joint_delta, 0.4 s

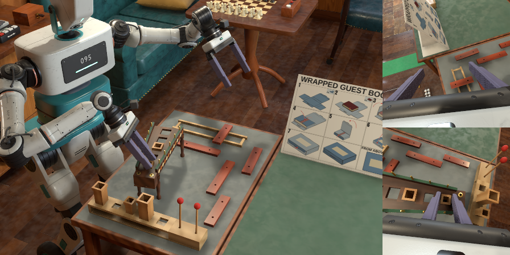R joints 70 38 -65 116 -124 84 44, 530 -88 137, 52 24 -82, 44 -90 2, 33. L joints 55 62 -22 113 -118 99 34, 534 391 251, 61 5 -79, 9 -100 0, 128. Torso joints 295. Base. Camera 1513 -1022 1196, -54 63 -57, 76 64 -1

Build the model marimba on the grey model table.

R513498508498515512498500 B500500500
